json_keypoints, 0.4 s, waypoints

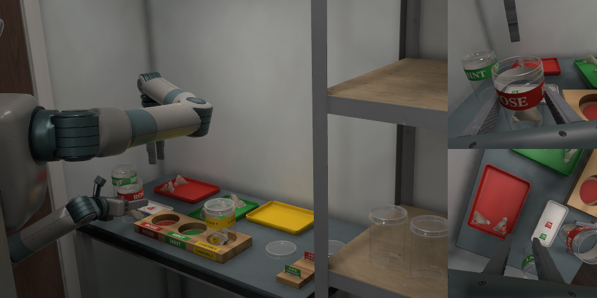R 722 -261 163, -1 1 -100, -94 33 2, 41. L 575 -208 71, 90 -34 -27, -35 -94 0, 79. Base. Camera -1295 -773 871, 94 13 -32, 12 -99 -6
{"right": {"points": [724.1, -261.5, 283.2, 751.5, -270.7, 162.7, 693.5, -250.3, 163.7]}, "left": {"points": [466.4, -167.8, 103.1, 557.6, -254.4, 71.2, 591.9, -161.9, 70.8]}, "base": [0.0, 0.0, 0.000]}

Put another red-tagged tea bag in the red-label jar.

{"right": {"points": [782.1, -285.3, 188.5, 808.8, -300.8, 68.6, 755.6, -270.2, 68.5]}, "left": {"points": [466.7, -167.9, 102.8, 560.1, -248.1, 70.5, 589.7, -168.5, 70.2]}}
